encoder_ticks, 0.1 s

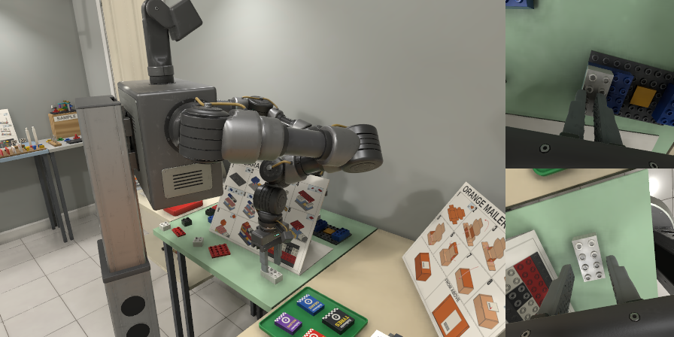R joints 81 11 -126 136 -68 -33 106, 272 -158 48, 0 0 -100, -96 -27 0, 42. L joints 82 1 -106 66 -72 -1 -6, 555 42 63, -1 0 -100, 29 -96 0, 12. Torso joints 782. Base. Camera -149 -932 652, 41 85 -33, 89 -45 -4
2968,2177,614,3598,1271,1672,3251,42,2976,2054,838,2803,1232,2036,1979,12,782,0,0,2048

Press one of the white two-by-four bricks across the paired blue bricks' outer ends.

2969,2175,614,3599,1270,1673,3255,42,2993,2127,841,2928,1228,2016,2094,12,781,0,0,2048
